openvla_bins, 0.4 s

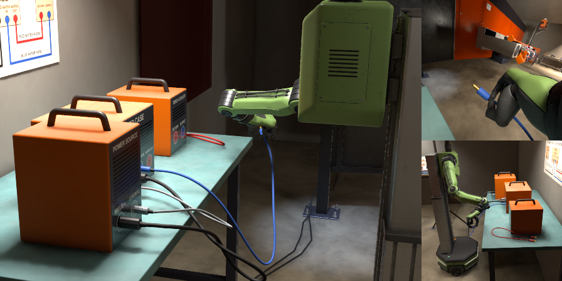R 184 -3 2053, 14 77 62, 96 -26 11, 0, tips 18 35 106, 19 53 109, 7 45 63, -10 43 56. Base. Camera 588, 1 -96 -27

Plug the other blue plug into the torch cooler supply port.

128 128 128 128 128 128 0 128 128 128 128 128 128 128 128 128 128 128 128 128 128 128
